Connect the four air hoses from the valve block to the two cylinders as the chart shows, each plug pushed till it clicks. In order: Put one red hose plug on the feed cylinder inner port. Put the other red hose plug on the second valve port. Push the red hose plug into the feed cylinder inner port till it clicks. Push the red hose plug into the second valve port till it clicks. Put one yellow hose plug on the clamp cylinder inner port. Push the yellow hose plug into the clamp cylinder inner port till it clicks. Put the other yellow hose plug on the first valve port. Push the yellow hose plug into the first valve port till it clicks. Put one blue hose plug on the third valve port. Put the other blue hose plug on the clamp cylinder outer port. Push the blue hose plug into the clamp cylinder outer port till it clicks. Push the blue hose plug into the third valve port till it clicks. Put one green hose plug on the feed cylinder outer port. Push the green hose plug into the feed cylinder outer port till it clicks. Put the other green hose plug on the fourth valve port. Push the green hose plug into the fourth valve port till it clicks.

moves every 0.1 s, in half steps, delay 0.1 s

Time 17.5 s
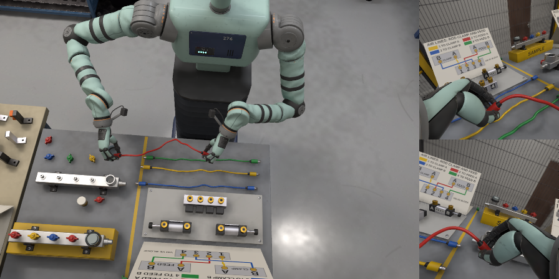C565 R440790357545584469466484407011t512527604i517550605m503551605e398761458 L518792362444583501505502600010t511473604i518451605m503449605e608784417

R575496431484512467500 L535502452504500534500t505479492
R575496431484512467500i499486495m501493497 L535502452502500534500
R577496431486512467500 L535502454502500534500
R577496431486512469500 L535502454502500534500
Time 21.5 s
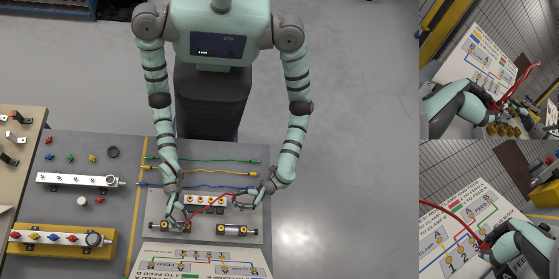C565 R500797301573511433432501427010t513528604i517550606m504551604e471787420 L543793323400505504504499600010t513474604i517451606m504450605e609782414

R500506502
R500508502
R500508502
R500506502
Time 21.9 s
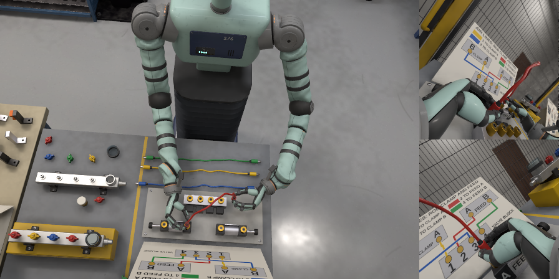C565 R500798301573510433432501427010t513528604i517550606m504551604e471787419 L543793323400505504504499600010t513474604i517451606m504450605e609782414

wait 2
R500500502t501517494i500487495m500494498
R500498502t500507498i500494498m500498499
R500496502t500499500i500501500m500501500
R500494502t500499500m500501500
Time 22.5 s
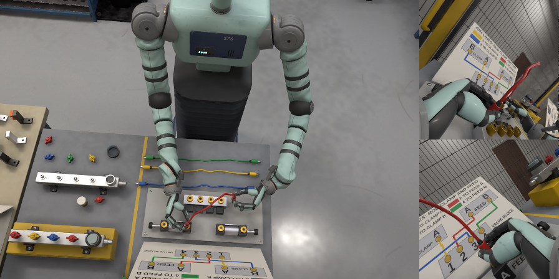C565 R500798301573511433432501427011t513527604i517551606m504551605e471787420 L543793323400505504504499600010t513474604i517451606m504450605e609782414

R500488502504500504500t500499500i500502500m500502500
R498480504509500511500t500498500i500502500m500502500e480500497
R498478504511500513500t500498500i500503500m500503500e472498494 Lt502478492m500505498
R498480502511500511500
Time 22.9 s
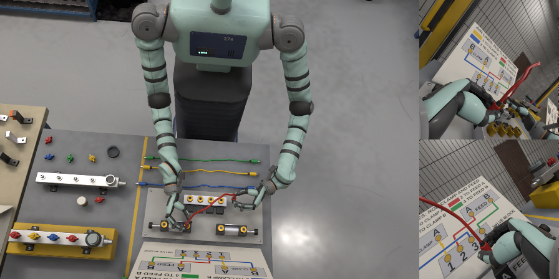C565 R500796301572518433432501427016t513525604i517553606m504554605e468787419 L543793323400505504504499600010t513474604i517451606m504450605e609782414

R498486502508500507500i500503500m500501500
hold
Ri501501499
Rt500499500
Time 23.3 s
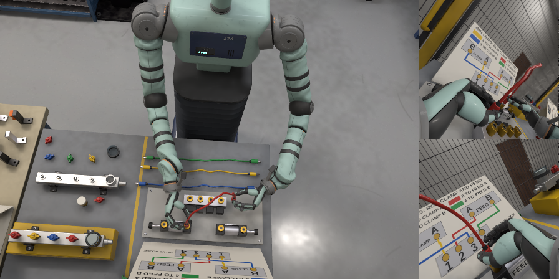C565 R500794301571524434432502427019t513524604i517556605m504555605e466787419 L543793323400505504504499600010t513473604i517451606m504450605e609782414

Rt500502500i501495499m500498500
R496496504t500504500m500496500
R494496504500500502500i500496500
Rt500503500i500496500m500496500
Rm500496500
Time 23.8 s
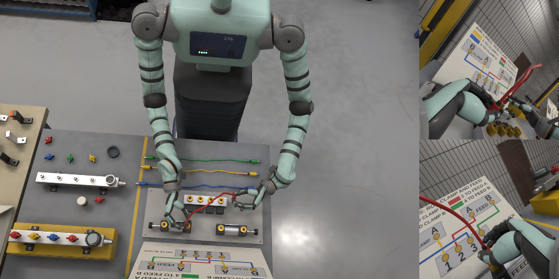C565 R499794302571524434432501427013t513526604i518552605m504552605e466787419 L543793323400505504504499600010t513473604i517451606m504450605e609782414

Rt500498500i500496500m499500500
Ri500496500
Rt500499500i500496500 Lt501479492
Ri500496500m500501500
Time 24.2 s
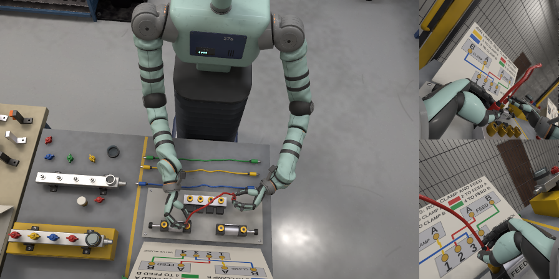C565 R499794302571524434432501427012t513525604i518547605m503552605e466787419 L543793323400505504504499600010t513473604i517451606m504450605e609782414

R502498500i500495500
R504500500t500504499i499499499m500499500
R502506502t501509498i499497498m500497499
R500510502t500509498
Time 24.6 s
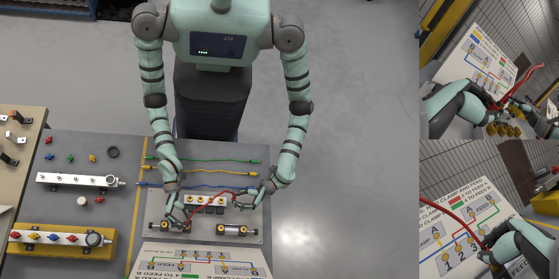C565 R500795301571524434432501427010t514526604i518546605m503551605e467787419 L543793323400505504504499600010t512473604i517451606m504450605e609782414

R498512502t500510498i500494498m500497499
R498516502t499510497
R498520500t499511497i499491497m501496499
R498520500t498513496i498490496
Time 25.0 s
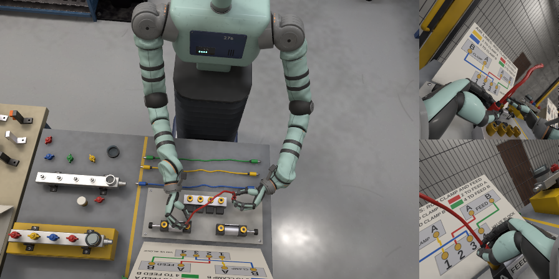C565 R500796302571523434432500427009t517528604i519548606m503551605e467787419 L543793324400505504504500600010t512473604i517451606m504450605e609782414

R498518500t497514495i498488495m500495498
Rt497514495m500494498
hold
hold
R498504502t497511497i498491497m500496499
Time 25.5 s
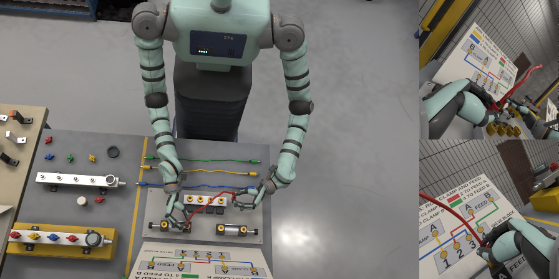C565 R500797301571523434432501427008t518529604i519547606m503551605e467787418 L543793324400505504504500600010t512473604i517451606m504450605e609782414

R498500502t499504499i499497499m500499499
R498498500t500499500i500501500m500501500
R498496502t500498500i501502500m500502500
R496494506t500498500i501503500m500502500
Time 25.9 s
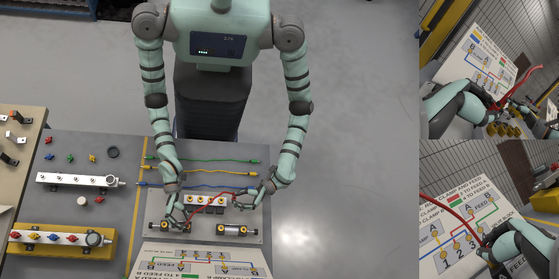C565 R500797301571524434432501427010t518527604i519548606m503552605e467787419 L543793323400505504504499600010t512473604i517451606m504450605e609782414

R489492511t500498500i500503500m500503500
R480488521t500496500i500504500m500504500
R472484528t498497500i500507500m500503500
R466482532t497498500i499506500
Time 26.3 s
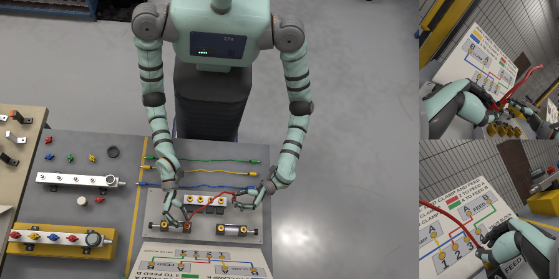C565 R496795305571525434432501427018t518524604i519552606m503555605e463789422 L543793323400505504504499600010t512473604i517451606m504450605e609782414

R466482534t496499500i499504500
R478488523
Rt498499500
hold
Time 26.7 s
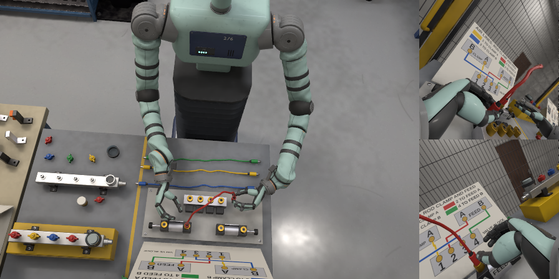C565 R491793309571525434432501427021t514523604i518556606m503556605e458791426 L543793323400505504504499600010t512473604i517451606m504450605e609782414

Rt499500500
Rt499500500
hold
R498496504
hold
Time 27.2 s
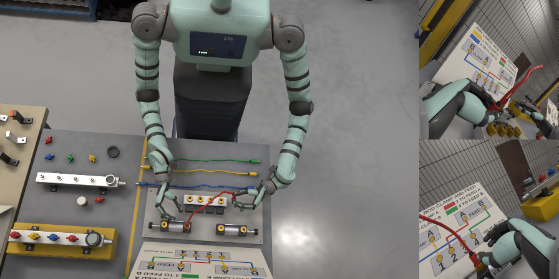C565 R491793309571524434432501427021t513523604i518556606m503556605e458791426 L543793323400505504504499600010t512473604i517451606m504450605e609782414

R500496502
hold
hold
R495498512502496506500e474498500 L492494501
R492500524503492512500 L486492503
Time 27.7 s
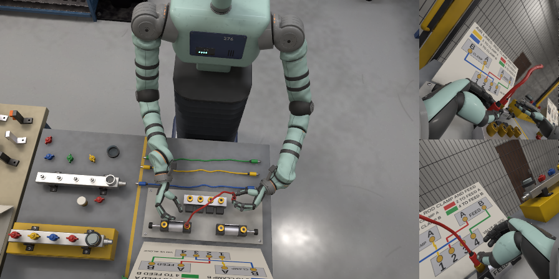C565 R491793310571526435433500426021t513523604i518556606m503556605e456791427 L543793323400505504504499600010t512473604i517451606m504450605e609782414

R488500533505488518500 L480490505
R485502541506486523500 L476488504
R485504545508484525500 L474486504498502500500
R485502547508482527500 L472486504
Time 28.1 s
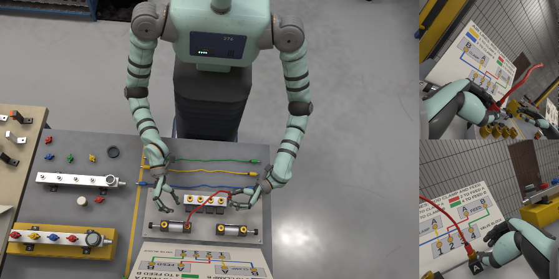C565 R488794319572541443441493420021t513523604i518556606m503556605e443789430 L538791324400505504504500600010t512473604i517451606m504450605e608782413

R485504547508482529500 L468486506
R487504547508482527500 L466486506
R486504549508482527500e431470505 L466490504
R484504549508482529500e434466503 L468496504
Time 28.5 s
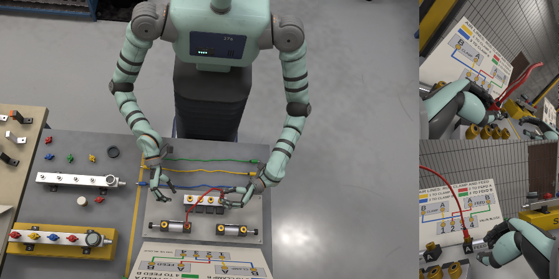C565 R485796329568559455454487412021t513523604i518556606m503556605e429785433 L530789324400505505505500600010t512473604i517451606m504450605e605782412

R485502547508482529500 L472502504
R487502545508482527500 L476506504
R489504543508484525500 L482510503500500498500
R489502537506486523500 L488512503
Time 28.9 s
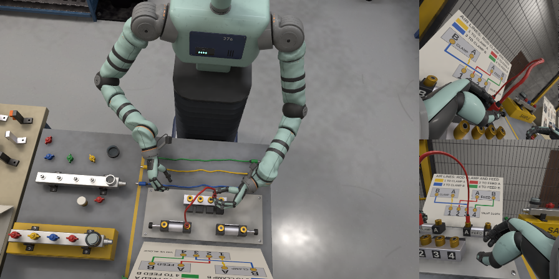C565 R482798339559574467468484407021t513523604i518556606m503556605e418778434 L525791324400505505505500600010t512473604i517451606m504450605e602783411

R494500530507488519500 L490512503
R494500522505492512500 L494510502
R497498512502496506500
R500498506 L500498502t504479492m500506497
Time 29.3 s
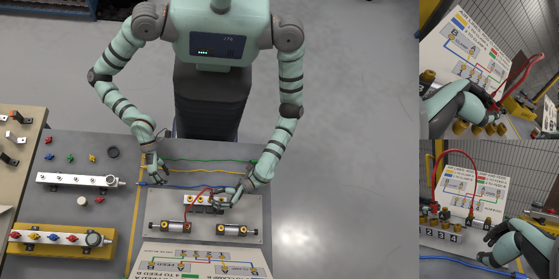C565 R480799344553580472475483405021t513523604i518556606m503556605e414775435 L523793324400506505505500600010t512473604i517451606m504450605e599784411

hold
hold
hold
hold
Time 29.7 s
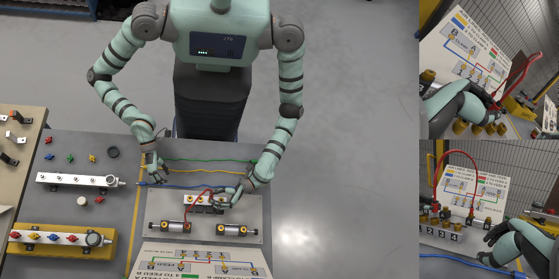C565 R480799344553580473476483404021t513523604i518556606m503556605e414775435 L523793324400506505505500600010t512473604i517451606m503450605e599784411

R502496500
hold
R502498500 L502498504
hold
R502496502 L502496502
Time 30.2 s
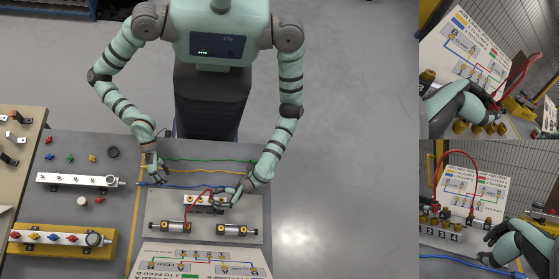C565 R480799344553580473476484404021t513523604i518556606m503556605e414775434 L523793325400506505505500600010t512473604i517451606m503450605e599784411

hold
L502498502500500502500
L502500502500500504500
L502502500500500506500
